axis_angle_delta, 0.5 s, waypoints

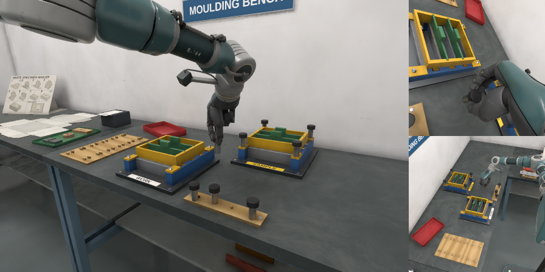R 496 -494 140, 0 0 -100, 72 69 0, 20, tips 15 28 124, 24 62 125, 6 63 125, -10 41 57, -22 41 52. Base. Camera -40 -820 347, 79 54 -30, 56 -83 -3

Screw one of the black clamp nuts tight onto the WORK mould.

position: 9.8 8.5 0.9; rotation: 0.02 -0.01 1.00 13.7; gripper: 0.5; thumb: 0.1 1.9 -0.6; index: -0.1 -0.9 -0.3; middle: 0.0 -1.0 -0.4; ring: 0.0 0.0 0.0; little: 0.0 0.1 -0.1
base: 0.0 0.0 0.0
